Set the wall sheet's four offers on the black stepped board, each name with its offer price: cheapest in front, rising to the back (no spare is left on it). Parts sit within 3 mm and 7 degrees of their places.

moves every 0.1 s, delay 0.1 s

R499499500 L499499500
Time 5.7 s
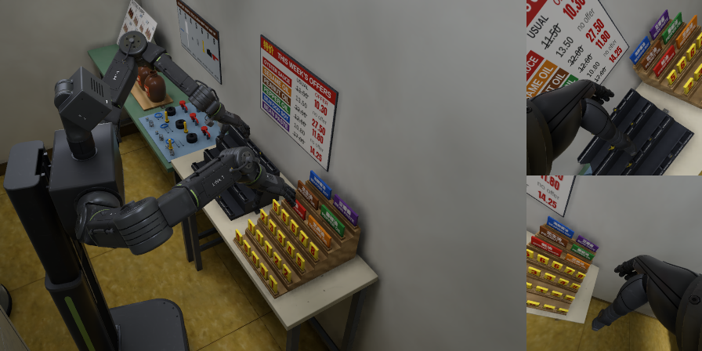C542 R505729476500600500597500525081t513490603i518589604m503590605r489590602l476588586e437678409 L473756581500600500403500475080t513510603i518411604m503411605r489410602l476412586e391688616

Lm500501500
Li498500500m500516499r500509501l500502501
Li497500500m500537488r500536496l502520506
Li496500500m501548468r502554473l505545497
Li497500500m502537463r502546457l506552474
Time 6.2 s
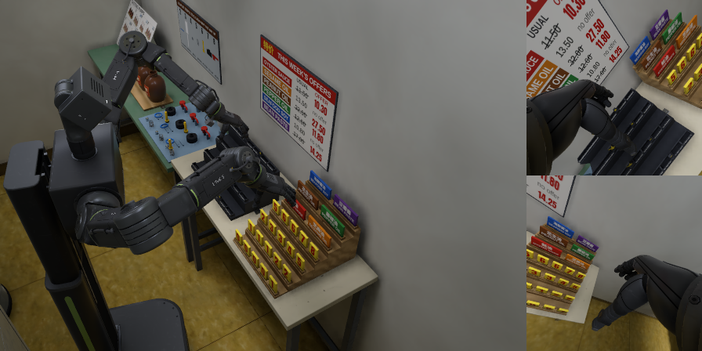C542 R505729476500600500597500525081t513490603i518589604m503590605r489590602l476588586e437678409 L473756581500600500403500475074t513510603i516411604m503436600r489432602l477423590e391688616

Li498500500m502517472r502523461l504535460
Lr501504479
Lm500502494l500501486
Li500501500m500501496r500499495l500499495
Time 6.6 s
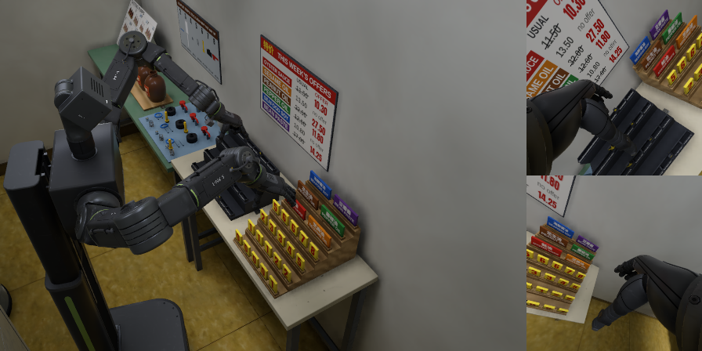C542 R505729476500600500597500525081t513490603i518589604m503590605r489590602l476588586e438678409 L473756581500600500403500475061t513510603i513411604m505463566r492467559l482468553e391688616

Lt500494501i500506501
L499498499t500489501i500511501
Lt500488501i500514501
Lt500487500i500514500
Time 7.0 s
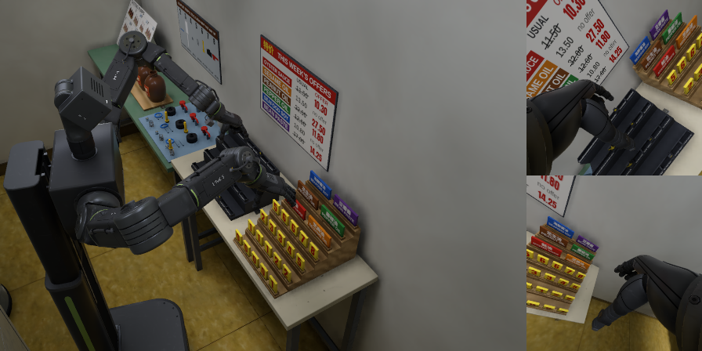C542 R505729476500600500597500525081t513490603i518589604m503590605r489590602l476588586e438678409 L473756581500600500403500475048t513503604i513420605m505464563r491466555l482467550e391688616

Lt500488500i500513500
Lt500487500i500512500
Lt500487500i500512500
Lt500489500i500511500
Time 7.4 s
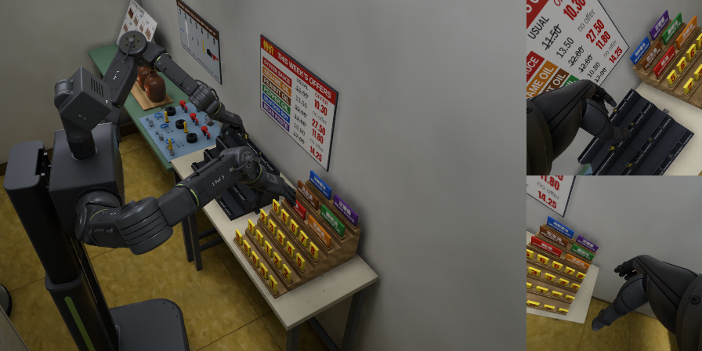C542 R505729476500600500597500525081t513490603i518589604m503590605r489590602l476588586e438678409 L473755581500600500403500475026t513489605i513436605m505464563r491466555l482467550e391688616

Lt500491500i500505500
Lt500502500i499500500
L498499500t501489497i501513496m500500498r500500499l501500499
Lt500498500i500502500m500500499r500501500l501500500
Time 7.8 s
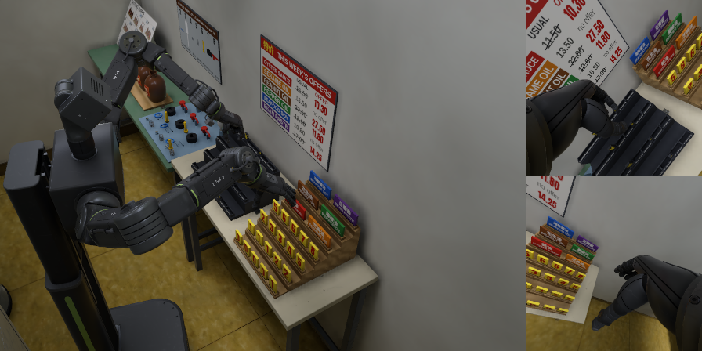C542 R505729476500600500597500525081t513490603i518589604m503590605r489590602l476588586e438678409 L473755581500600500403500475015t513481605i513442605m505464563r491466555l482467550e391688616

L497499500t500490498i501508498r500500499
Lt502477492i503519492m500500498r500500498l500500498
Lt500497499i500503499m500499500r500499500l500501500
Lt499507502i497491503m500500501r500500501l500500501
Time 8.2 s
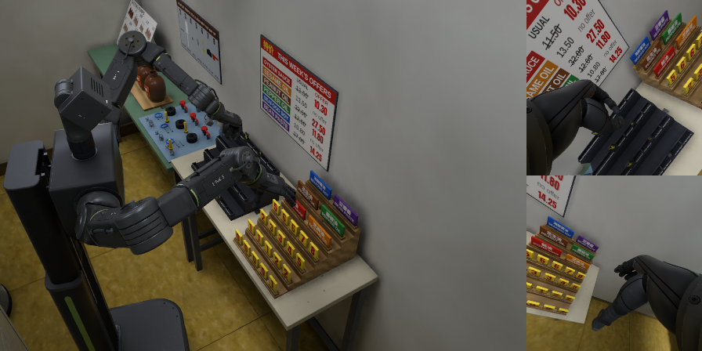C542 R505729476500600500597500525081t513490603i518589604m503590605r489590602l476588586e437678409 L473755581500600500403500475000t514466601i517457601m505464561r492466554l482467549e390688616

L499499499i496487504m500500502
Li497492502
R498501499 L499500499
R498505499e501506501 L499504500e501505500
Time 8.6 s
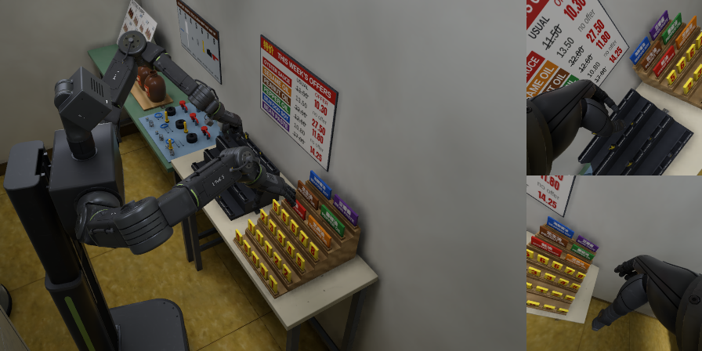C542 R505729476500600500597500525081t513490603i518589604m503590605r489590602l476588586e438678409 L473755581500600500403500475009t512476604i513445605m505464563r492466556l482467550e390688616

R499511499e501512501 L499511500e501512500
R499516500e501517501 L499516500e501517500
R499515500e501516501 L499515500e501516500
hold
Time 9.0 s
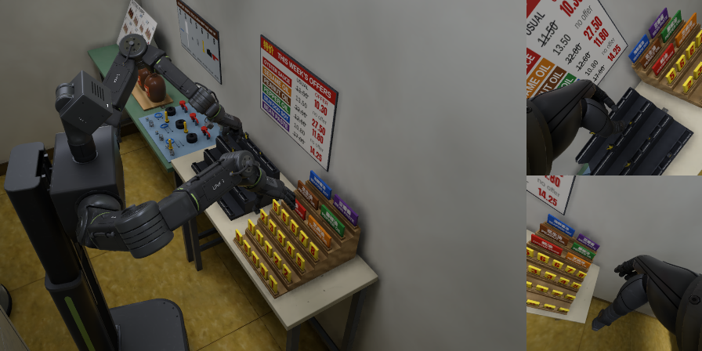C542 R505733476500600500597500525081t513490603i518589604m503590605r489590602l476588586e437681409 L473759581500600500403500475010t512477604i513445605m505464563r492466556l482467550e391691616

hold
hold
hold
hold
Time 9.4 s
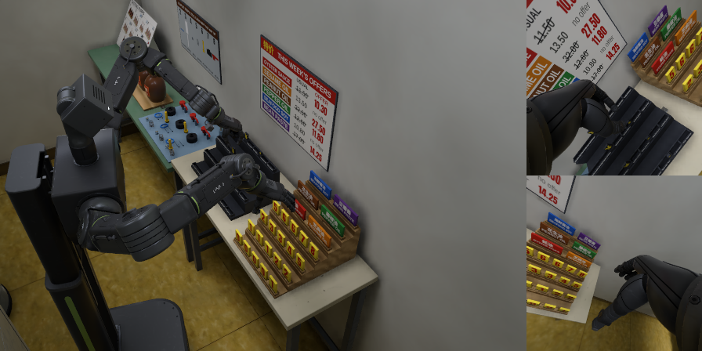C542 R505734476500600500597500525081t513490603i518589604m503590605r489590602l476588586e437684409 L473760581500600500403500475010t512477604i513445605m505464563r492466556l482467550e390693616

hold
B501498500
B503491498
B508479496
B512466494
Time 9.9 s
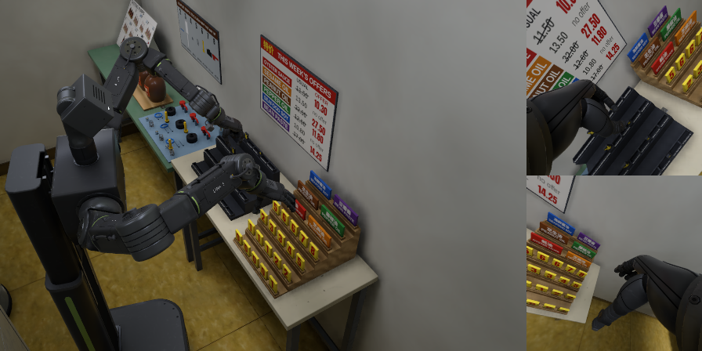C542 R506734476500600500597500525081t513490603i518589604m503590605r489590602l476588586e438684408 L474760580500600500403500475010t512477604i513445605m505464563r492466556l482467550e392693615

B516456492
B519448491
B521443490
B522440489
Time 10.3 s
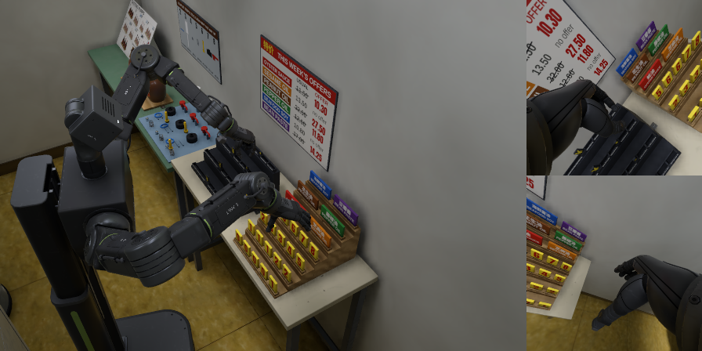C542 R517735456500600500597500523081t513490603i518589604m503590605r489590602l476588586e447684390 L487760561500600500403500477010t512477604i513445605m505464563r492466556l482467550e405693598

B521441489
B520444490
B518451491
B515459493
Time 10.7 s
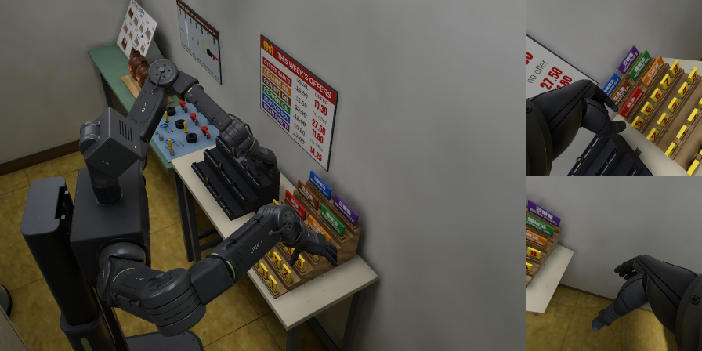C542 R530735429500600500598500520081t513490603i518589604m503590605r489590602l476588586e458684366 L504760535500600500402500480010t512477604i513445605m505464563r492466556l482467550e423693575

B511470495
B506482497
hold
hold
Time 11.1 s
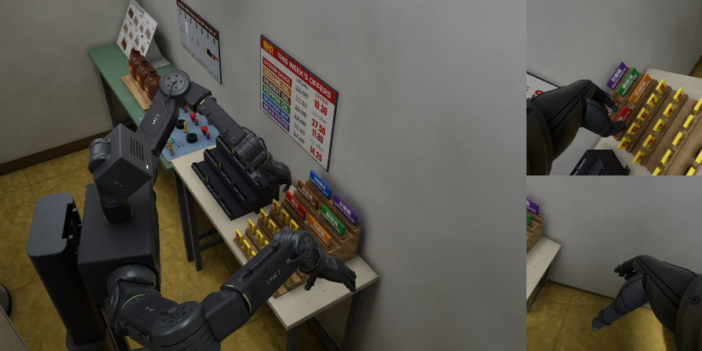C542 R537735413500600501598500518081t513490603i518589604m503590605r489590602l476588586e464683352 L513760520500600500402500482010t512477604i513445605m505464563r492466556l482467550e432693562

hold
hold
hold
hold
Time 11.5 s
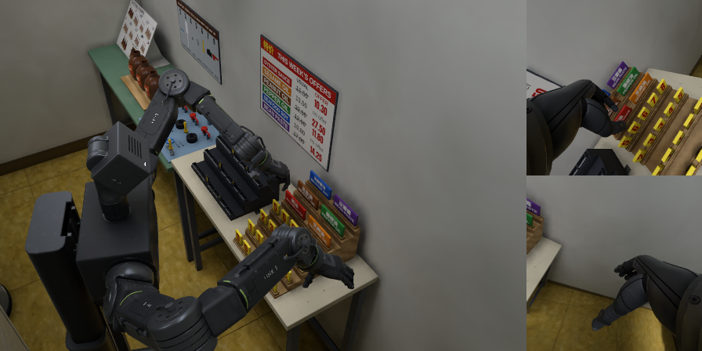C542 R536734415500600500598500518081t513490603i518589604m503590605r489590602l476588586e464684352 L512760522500600500402500482010t512477604i513445605m505464563r492466556l482467550e432693562

hold
hold
hold
hold
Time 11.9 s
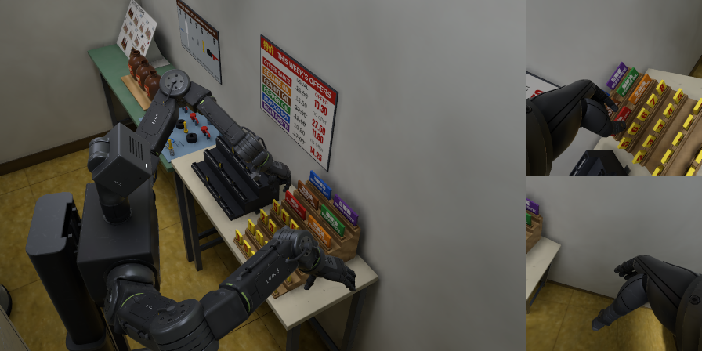C542 R537734414500600500598500518081t513490603i518589604m503590605r489590602l476588586e464684352 L512760521500600500402500482010t512477604i513445605m505464563r492466556l482467550e432693562

hold
hold
L498497502
L495492508502499499500
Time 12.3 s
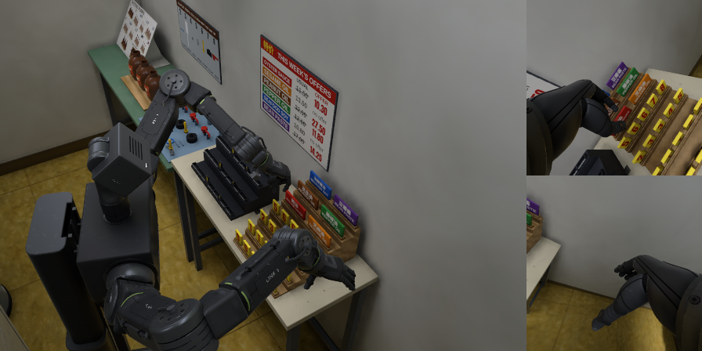C542 R537734414500600500598500518081t513490603i518589604m503590605r489590602l476588586e464684352 L512760521500600500402500482010t512477604i513445605m505464563r492466556l482467550e432693562

L490483517503497498500e484494503
L484474526505495497500e471490505
L477464535506493497500e460489506
L470459539507492496500e451491507
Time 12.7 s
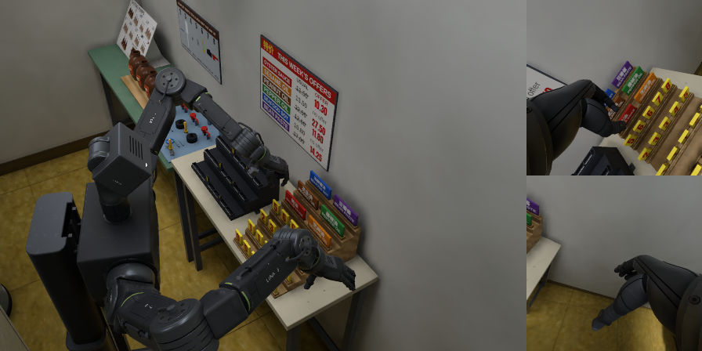C542 R537734414500600500598500518081t513490603i518589604m503590605r489590602l476588586e464683352 L510756525502600503402502479010t512477604i513445605m505464563r492466556l482467550e428692563

L463456541507492496500e445496508
L458458538506493497500e442503509
L455462532504494497500e443510509
L456468524e448515508
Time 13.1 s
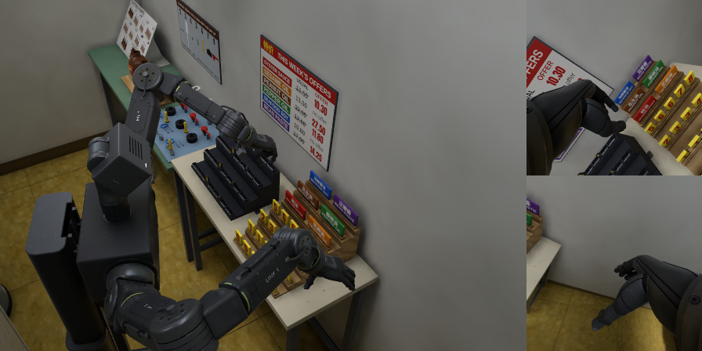C542 R537734414500600500598500518081t513490603i518589604m503590605r489590602l476588586e464684352 L500743538506599510404509472010t512477604i512445605m505464563r492466556l482467550e410690566

L459474517501498499500e456518507
L465481510501499499500e465519506
L471486505500500500500e474517505
L479491502500501500500e483513503
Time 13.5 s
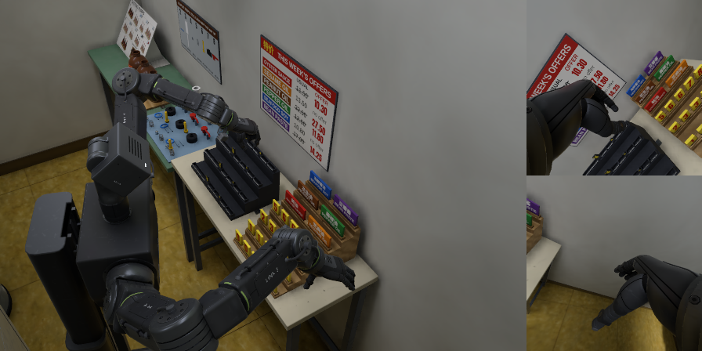C542 R537734414500600500598500518081t513490603i518589604m503590605r489590602l476588586e464684352 L488734545509599511406512469010t512477604i512445605m505464563r492466556l482467550e395697569

L487495500
hold
hold
hold
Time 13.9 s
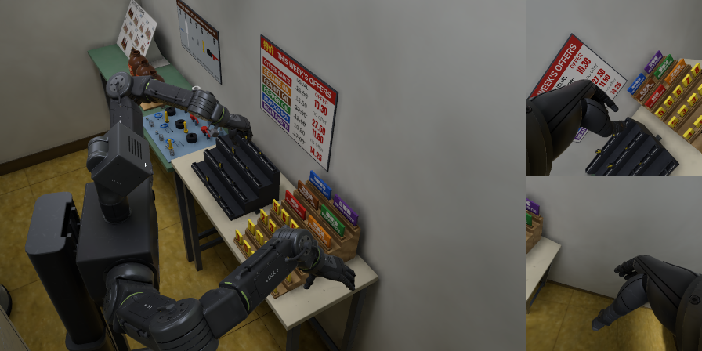C542 R537734414500600500598500518081t513490603i518589604m503590605r489590602l476588586e464684352 L483732546509599511405512470010t512477604i512445605m505464563r492466556l482467550e390700570

L498499500
hold
hold
hold
L498499501
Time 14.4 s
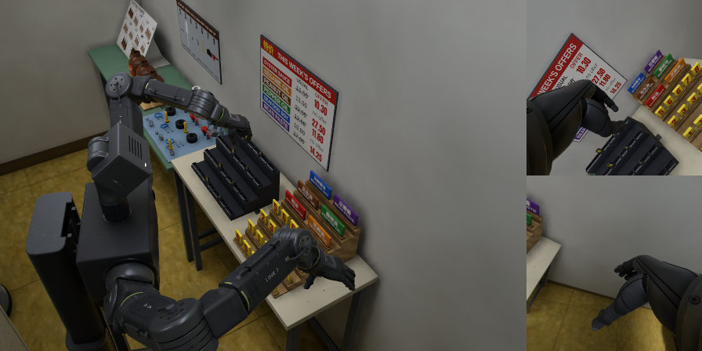C542 R537734414500600500598500518081t513490603i518589604m503590605r489590602l476588586e464684352 L482732546509599511405512470010t512477604i512445605m505464563r492466556l482467550e390700570

L496499504501499500500e496498498
L493498509502499501500e491497497
L488498515503498501500e485497495
L484497521503498502500e480498494
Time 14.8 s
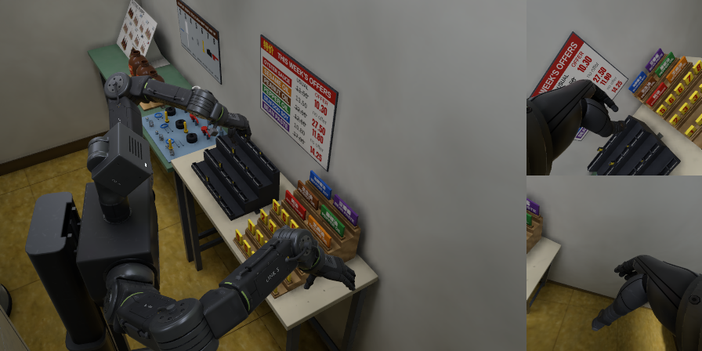C542 R537734414500600500598500518081t513490603i518589604m503590605r489590602l476588586e464684352 L481732548508599512406511469010t512477604i512445605m505464563r492466556l482467550e389700570

L480497527503497502500e474500492
L475498533503496502500e470503491
L470500537502495502500e465508490
L466503539500495502500e462512489
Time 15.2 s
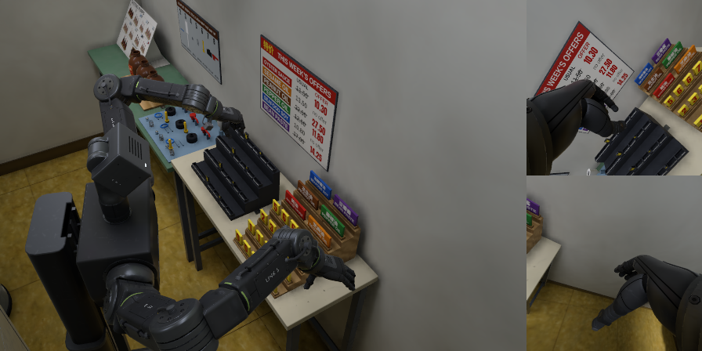C542 R537734414500600500598500518081t513490603i518589604m503590605r489590602l476588586e464684352 L475731556506599515406511467010t512477604i512445605m505464563r492466556l482467550e381701568

L462507539498495501500e461520489
L460511538496496500500e459526488
L459517535494496499500e460535489
L461523531491497498500e463541489
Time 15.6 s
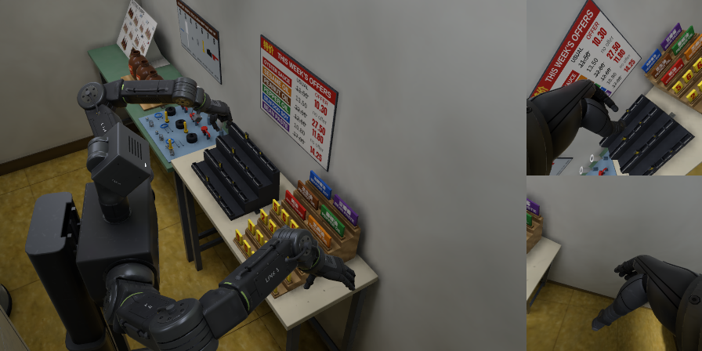C542 R537734414500600500598500518081t513490603i518589604m503590605r489590602l476588586e464684352 L464734569505599513408509462010t512477604i512445605m505464563r492466556l482467550e368706564

L464528525489499496500e468547489
L470532518488501495500e473553490
L477534511487503494500e479553491
Re500500500 L484535505487504493500e486553492
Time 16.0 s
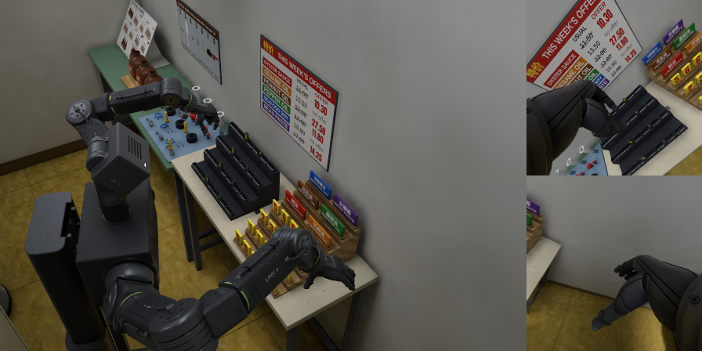C542 R537734414500600500598500518081t513490603i518589604m503590605r489590602l476588586e465684352 L453743577509600501409509460010t512477604i512445605m505464563r492466556l482467550e357720561

L491534500488505493500e492550493
L497531496489506493500e496546494
L501526493491506493500e500540495
L502520492492506494500e502532496
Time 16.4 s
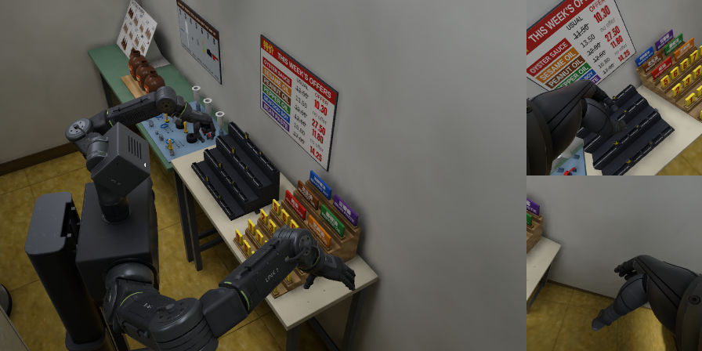C542 R537734415500600500598500518081t513490603i518589604m503590605r489590602l476588586e465684352 L451753577517598487407511464010t512477604i512445605m505464563r492466556l482467550e353736558

L502515493494504495500e503524497
L502509495e501515498
Le501509499
hold
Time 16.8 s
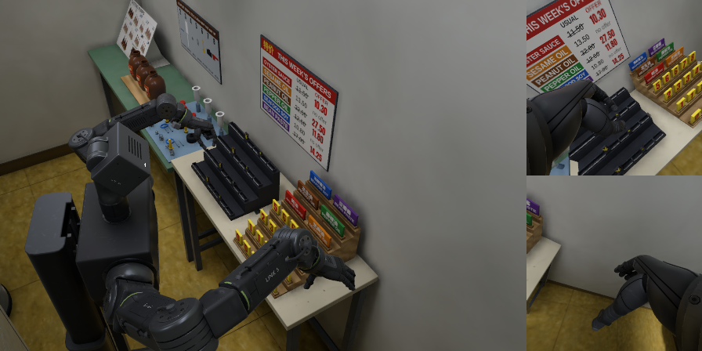C542 R537734415500600500598500518081t513490603i518589604m503590605r489590602l476588586e465684352 L452758575521596480407514467010t512477604i512445605m505464563r492466556l482467550e353745557

L499500499500501500500
hold
hold
hold
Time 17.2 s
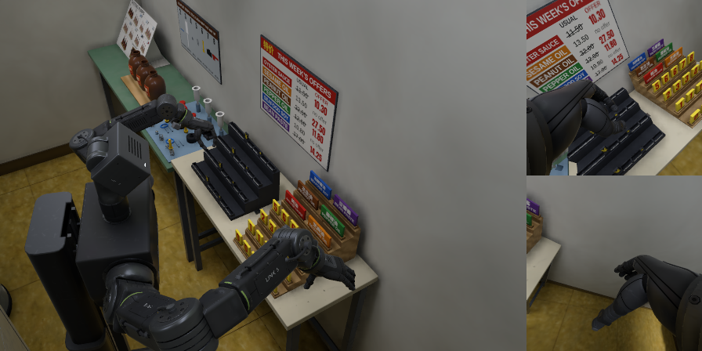C542 R537734414500600500598500518081t513490603i518589604m503590605r489590602l476588586e465684352 L452758575521596480406514468010t512477604i512445605m505464563r492466556l482467550e354746557

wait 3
L505501497500498501500
L512503494501497502500
L523507489501496503500
L533511485501496503500
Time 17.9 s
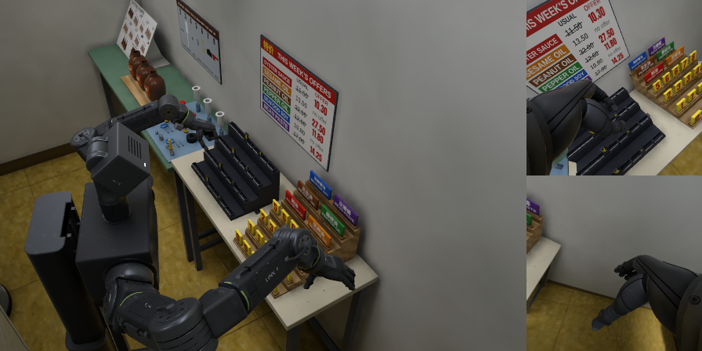C542 R537734414500600500598500518081t513490603i518589604m503590605r489590602l476588586e465684352 L454759574520596480407512466010t512477604i512445605m505464563r492466556l482467550e355745558

L545515480501496503500
L554518477501496503500
L560520474502496503500e556482534
L563521473502496503500
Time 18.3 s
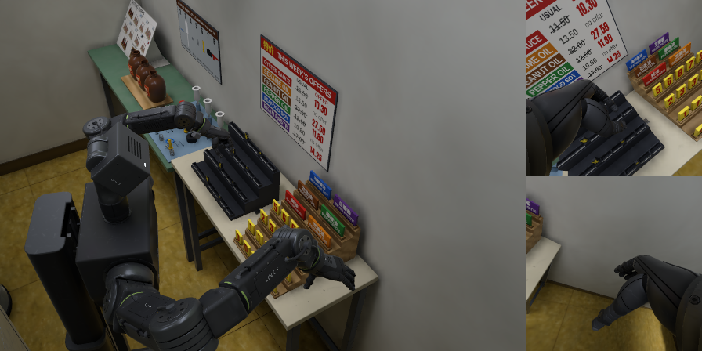C542 R537734414500600500598500518081t513490603i518589604m503590605r489590602l476588586e465683352 L469764568517597482408509462010t512477604i513445605m505464563r492466556l482467550e364740566

L564522472502496503500
L564521472501496503500
L565522472501495502500
L565522472501495502500
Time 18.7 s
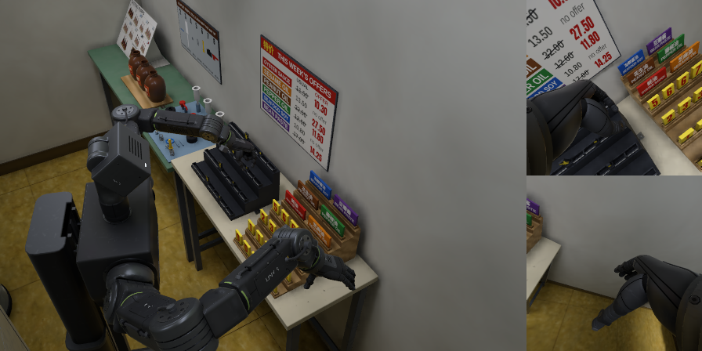C542 R537734415500600500598500518081t513490603i518589604m503590605r489590602l476588586e465684352 L489771560513598484409505458010t512477604i512445605m505464563r492466556l482467550e385733575

L565522472502495502500
L564522472502496503500
L562522473502496503500e581490489
L559522475502496503500
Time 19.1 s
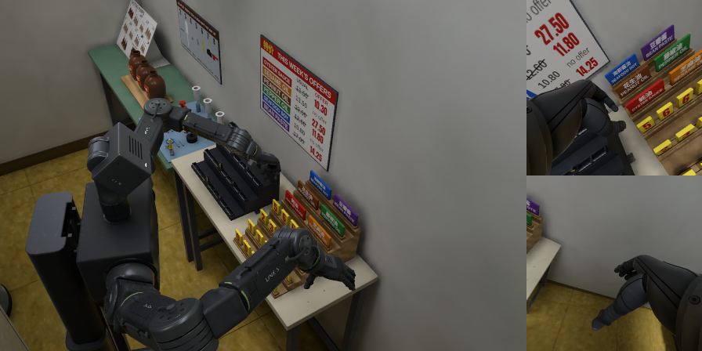C542 R537734414500600500598500518081t513490603i518589604m503590605r489590602l476588586e464684352 L509779552510598486411502454010t512477604i512445605m505464563r492466556l482467550e411729578

L550521479502495502500
L539521483502495502500
L526519488
L515516493
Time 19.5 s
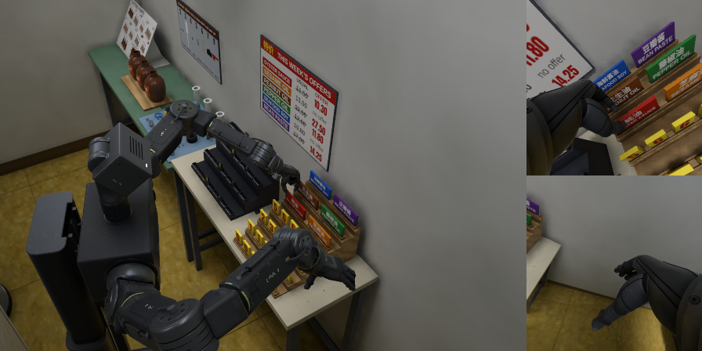C542 R537734414500600500598500518081t513490603i518589604m503590605r489590602l476588586e464684352 L525786545507599488414500450010t512477604i512445605m505464563r492466556l482467550e432728573

L507512497
L503509499
L501505499
hold
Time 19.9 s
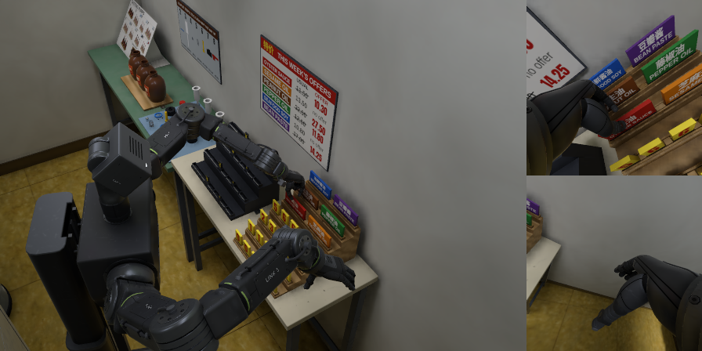C542 R537734414500600500598500518081t513490603i518589604m503590605r489590602l476588586e464684352 L528790544507599488414500449010t512477604i512445605m505464563r492466556l482467550e437729571

hold
hold
hold
L499504500
L499509500
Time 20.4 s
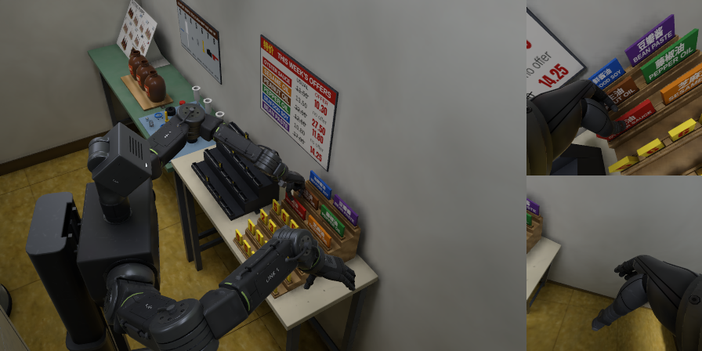C542 R537734414500600500598500518081t513490603i518589604m503590605r489590602l476588586e464684352 L528790544507599488414500449010t512477604i512445605m505464563r492466556l482467550e438729570

L499515500
L499518500t500497500i500503500
L499516500t500495500i500505500
L499514500
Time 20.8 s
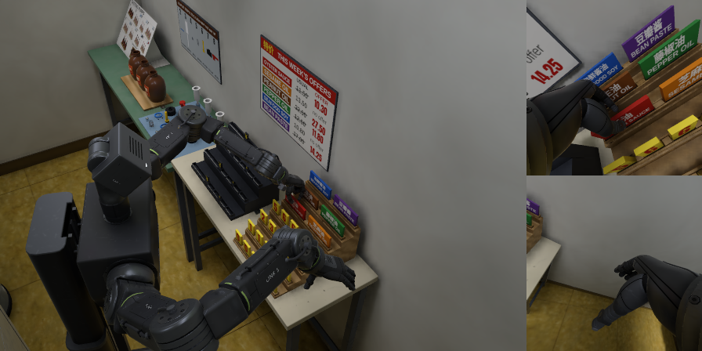C542 R537734414500600500598500518081t513490603i518589604m503590605r489590602l476588586e464684352 L528795544507599488414500449008t512476604i513446605m505464563r492466556l482467550e438731570

L499509499500500500500t500495500i500505500
Lt500496500i500505500
Lt500496500i500505500
Lt500496500i501506500
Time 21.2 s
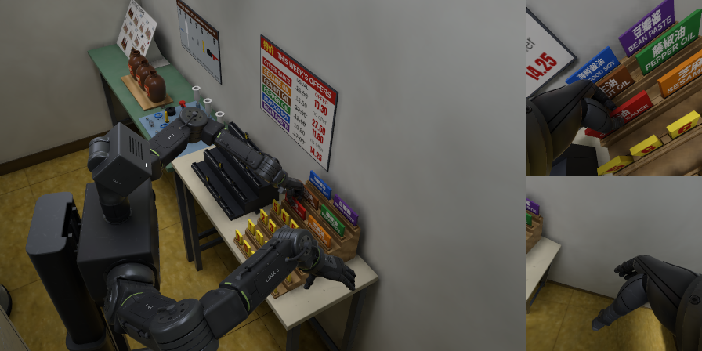C542 R537734414500600500598500518081t513490603i518589604m503590605r489590602l476588586e464684352 L528798544507599488414500449001t512471605i513452606m505464563r492466556l482467550e439733570

Lt501497499i501504499
Lt501497499i501504498m500500498r500500498l500500498
Li501504498
Li500502498m500500497r500500497
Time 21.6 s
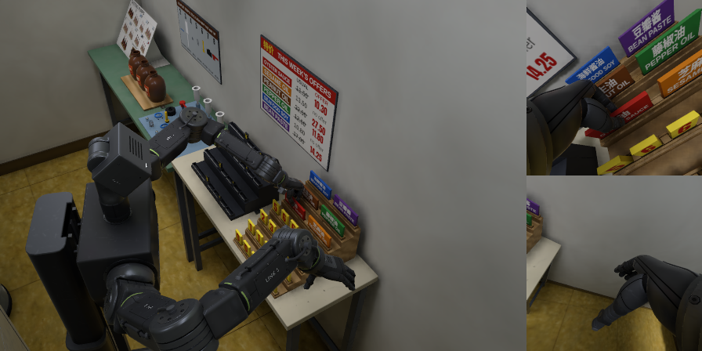C542 R537734414500600500598500518081t513490603i518589604m503590605r489590602l476588586e464684352 L528798544507599488414500449000t513472605i514455606m505464562r492466555l482467549e439733570

L499499500i500501499l500500498
L499493500
L499485500
L498472500501500500500
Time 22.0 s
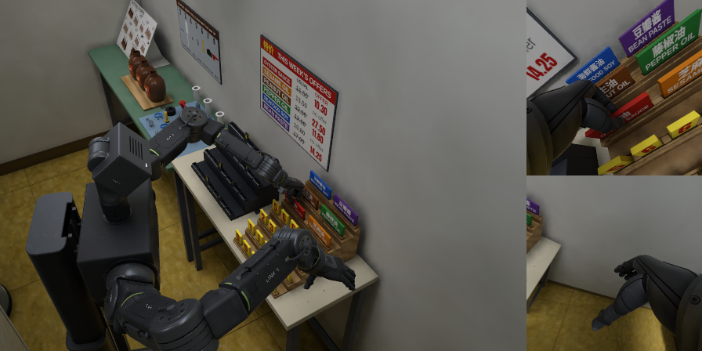C542 R537734414500600500598500518081t513490603i518589604m503590605r489590602l476588586e464684352 L528797544507599488414500449000t513472605i514455606m505464559r492466552l482467547e439733570

L495460502e493483503
L489448508
L481442514501499501500
L470443523
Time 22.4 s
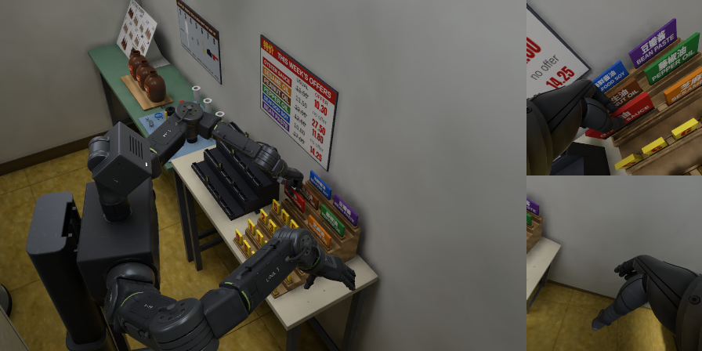C542 R537734414500600500598500518081t513490603i518589604m503590605r489590602l476588586e464683352 L526785546507599489414501449000t513472605i514455606m505464559r492466552l482467547e436728571

L461448530
L453458536501500501500
L448467540
L444476543501500501500
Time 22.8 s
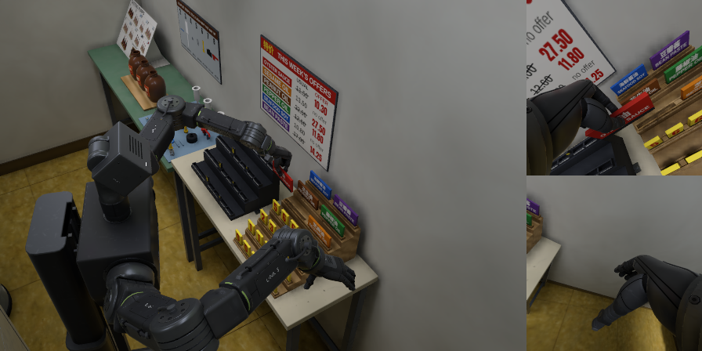C542 R537734414500600500598500518081t513490603i518589604m503590605r489590602l476588586e464683352 L515769555507599490415501448000t513472605i514455606m505464559r492466552l482467547e423725576

L442483545501500501500
L441488546
L441492546501500501500e437518496
L440495546e440521491
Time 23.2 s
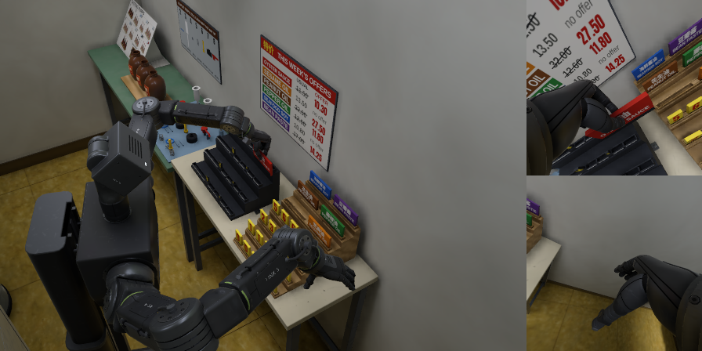C542 R537734414500600500598500518081t513490603i518589604m503590605r489590602l476588586e464683352 L497764570507599491415501448000t513472605i514455606m505464559r492466552l482467547e403728578

L440496546502499501500e444523489
L440497546
L441498546
L441501546
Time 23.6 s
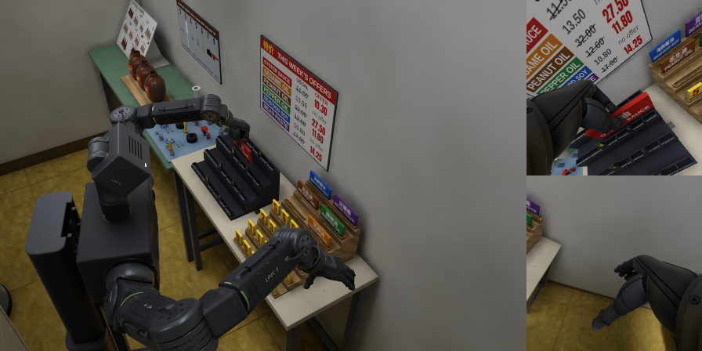C542 R537734415500600500598500518081t513490603i518589604m503590605r489590602l476588586e464684352 L479763584506600493415502448000t513472605i514455606m505464559r492466552l482467547e384735575

L441504546501500501500e460518481
L441511545e463518480
L443517544502500501500e467517480
L445526542e470515480
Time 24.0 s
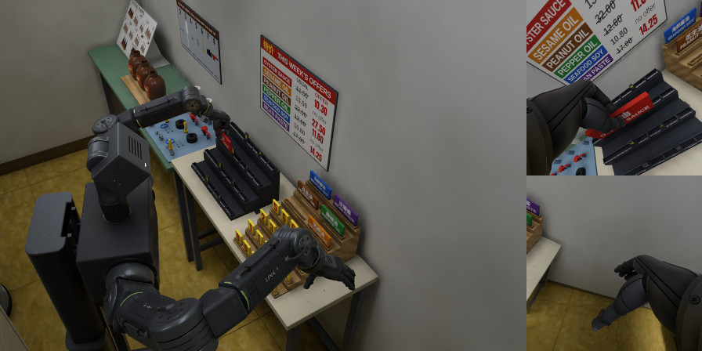C542 R537734415500600500598500518081t513490603i518589604m503590605r489590602l476588586e464684352 L460765599506600493415501448000t513472605i514455606m505464559r492466552l482467547e370740569

L449533539e476515482
L453543535501499500500
L459550531
L465558525
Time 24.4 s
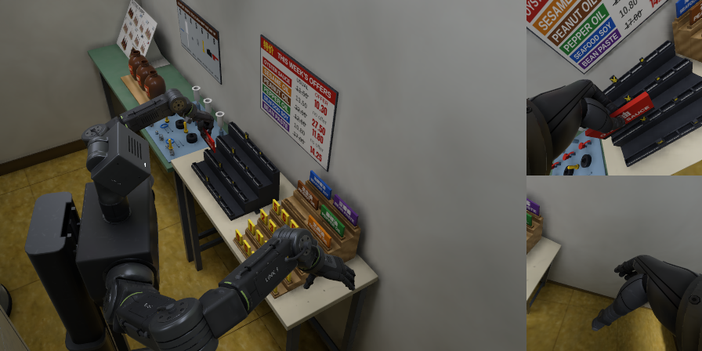C542 R537734415500600500598500518081t513490603i518589604m503590605r489590602l476588586e465684352 L445776612506600494415502448000t513472605i514455606m505464559r492466552l482467547e362745563

L471563520e493513491
L478566515e498517493
L484565510e502517496
L490558506e505517498
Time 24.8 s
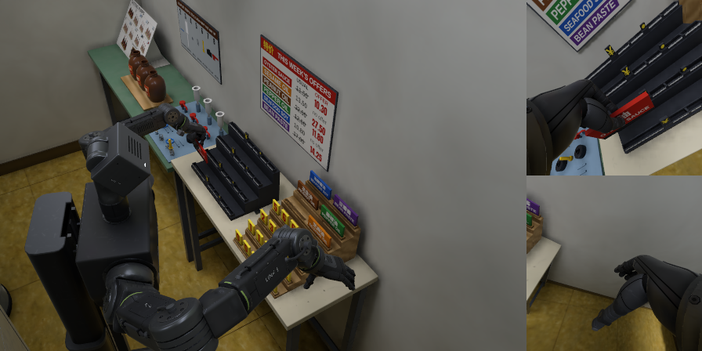C542 R537734415500600500598500518081t513490603i518589604m503590605r489590602l476588586e465684352 L436796619506600494415502447000t513472605i514455606m505464559r492466552l482467547e359750560

L494548503
L496535501
L497525500
L498516499501500500500
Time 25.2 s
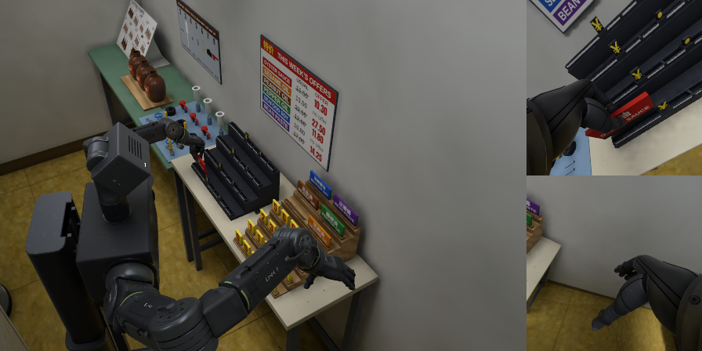C542 R537734415500600500598500518081t513490603i518589604m503590605r489590602l476588586e465684352 L434811620506600494415502447000t513472605i514455606m505464559r492466552l482467547e360754560

L499510499
L500505499
hold
hold
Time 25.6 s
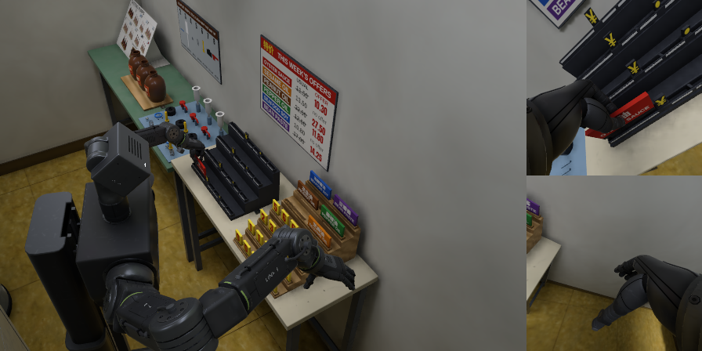C542 R537734415500600500598500518081t513490603i518589604m503590605r489590602l476588586e465684352 L434815621506600495415502447000t513472605i514455606m505464559r492466552l482467547e361756560

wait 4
L500498498
hold
hold
hold
L499499499
